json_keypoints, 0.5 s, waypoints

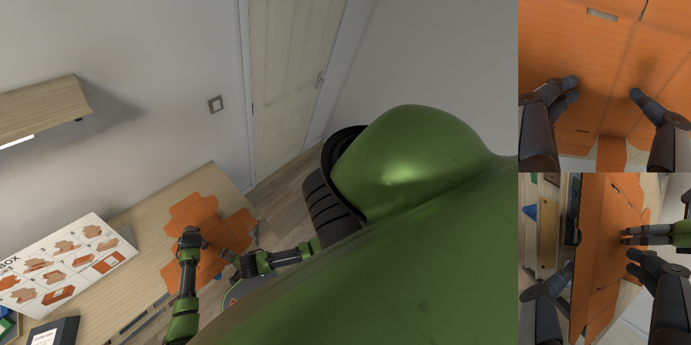R 291 -18 853, 73 30 -61, 57 23 79, 63, tips 0 -42 146, 12 38 147, -12 38 147. L 455 41 820, 0 -13 -99, 99 14 -2, 70, tips 0 43 145, 12 -44 145, -12 -43 147. Base. Camera 83 -46 1771, 44 -36 -82, -64 -77 0
{"right": {"points": [203.2, -54.4, 926.6, 267.2, -28.1, 820.1, 314.3, -8.6, 885.5], "thumb": [0.0, -42.4, 145.6], "index": [11.5, 37.5, 146.6], "middle": [-11.5, 37.5, 146.6]}, "left": {"points": [454.8, 57.1, 938.6, 499.5, 47.5, 819.0, 410.7, 34.9, 820.4], "thumb": [0.0, 43.5, 144.8], "index": [11.5, -44.0, 145.5], "middle": [-11.5, -42.7, 146.9]}, "base": [0.0, 0.0, 0.000]}

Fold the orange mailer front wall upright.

{"right": {"points": [247.5, -54.1, 963.5, 315.4, -26.1, 862.5, 354.6, -9.9, 916.9], "thumb": [0.0, -35.4, 145.2], "index": [11.5, 37.4, 146.6], "middle": [-11.5, 37.4, 146.6]}, "left": {"points": [452.5, 58.3, 927.5, 497.7, 48.1, 807.8, 407.3, 35.3, 809.6], "thumb": [0.0, 46.0, 145.9], "index": [11.5, -40.9, 148.5], "middle": [-11.5, -43.0, 146.9]}, "base": [0.1, 0.0, 0.000]}
